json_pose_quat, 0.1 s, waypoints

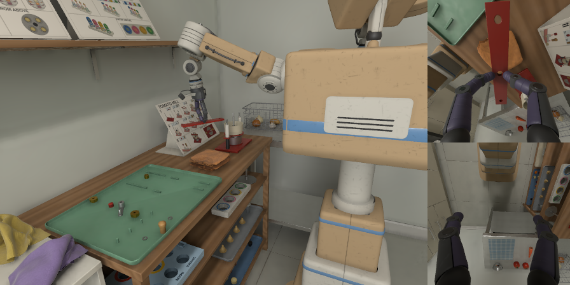R 284 15 328, 0 0 -100, 0 100 0, 126, tips 0 -74 146, 0 74 147. L 128 635 225, 10 -8 -99, 60 80 -1, 14, tips 0 16 144, 0 -14 145. Base. Camera -885 27 518, 83 46 -33, 47 -88 -5
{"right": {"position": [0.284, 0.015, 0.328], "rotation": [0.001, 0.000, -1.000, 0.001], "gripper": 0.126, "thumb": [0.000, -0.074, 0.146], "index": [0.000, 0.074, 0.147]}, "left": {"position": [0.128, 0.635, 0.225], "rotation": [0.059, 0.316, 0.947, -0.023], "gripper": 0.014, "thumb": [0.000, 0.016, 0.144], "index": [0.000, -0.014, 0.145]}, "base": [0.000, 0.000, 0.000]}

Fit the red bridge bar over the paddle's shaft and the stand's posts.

{"right": {"position": [0.283, 0.015, 0.329], "rotation": [0.001, 0.000, -1.000, 0.000]}, "left": {"position": [0.161, 0.633, 0.234], "rotation": [0.068, 0.276, 0.959, -0.021], "gripper": 0.000, "thumb": [0.000, 0.001, 0.137], "index": [0.000, 0.009, 0.133]}, "base": [0.001, 0.000, 0.000]}
